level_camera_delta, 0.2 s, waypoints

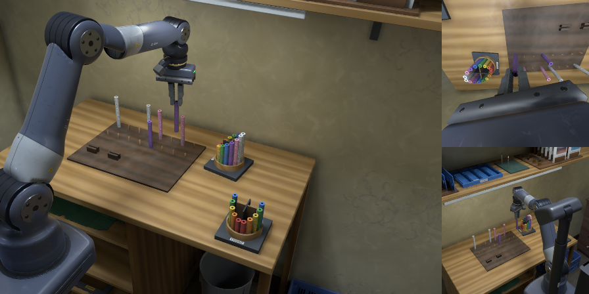R -110 575 1119, 0 100 3, -98 0 18, 13. Base. Camera 831, 3 55 83, 100 -5 0

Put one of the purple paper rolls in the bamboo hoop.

R537499460500495500498 B500501500
